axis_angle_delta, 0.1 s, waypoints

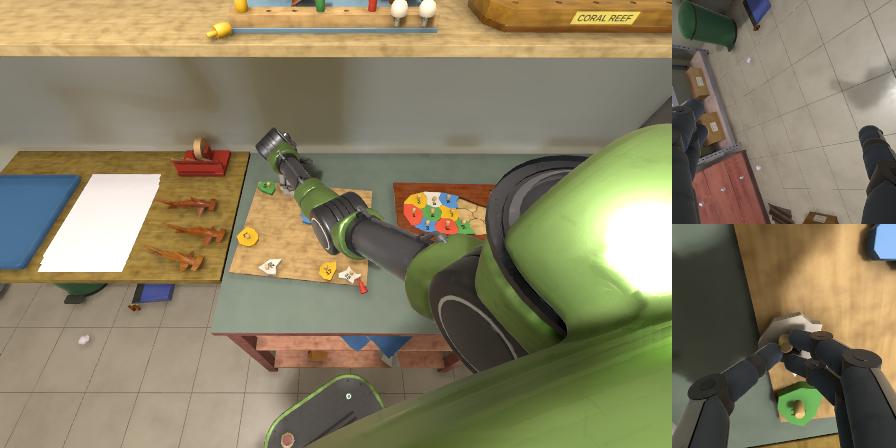R 763 -273 41, 0 0 -100, -75 66 0, 3, tips 0 -10 146, 12 12 148, -12 7 146. L 188 526 2, 59 14 -80, -72 -36 -60, 126, tips 0 75 145, 12 -74 147, -12 -74 147. Base. Head -32 56. Camera 93 -37 819, 47 -30 -83, -53 -85 0

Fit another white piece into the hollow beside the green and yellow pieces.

right position: -0.1 0.0 2.3; rotation: 0.08 0.12 -0.99 0.8; gripper: 0.0; thumb: 0.0 0.4 -0.2; index: 0.0 -0.5 -0.2; middle: 0.0 0.0 0.0
left position: 0.0 -0.1 0.1; rotation: -0.11 0.64 -0.76 0.2
base: 0.0 0.0 0.0
head: 0.3 -0.1
